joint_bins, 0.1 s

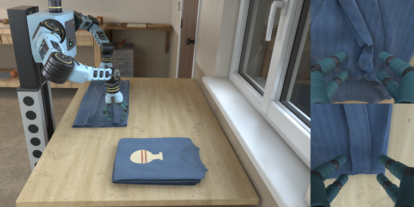R joints 58 68 -89 125 58 -71 63, 364 -242 823, 9 0 -100, 100 -1 9, 51, tips 19 -33 131, 19 33 131, -19 33 131, -19 -33 131. L joints 44 79 -83 140 58 -74 72, 250 248 828, -7 0 -100, -99 -12 7, 51, tips 19 33 131, 19 -33 131, -19 -34 131, -19 34 131. Torso joints 721. Base. Camera 482 -1458 1450, 5 91 -41, 100 -4 3

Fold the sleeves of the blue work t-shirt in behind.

128 128 128 128 128 128 128 118 128 128 128 128 128 128 128 128 128 128 128 128 128 128 128 127 130 129 127 118 128 128 128 128 128 128 128 128 128 128 128 128 128 128 128 128
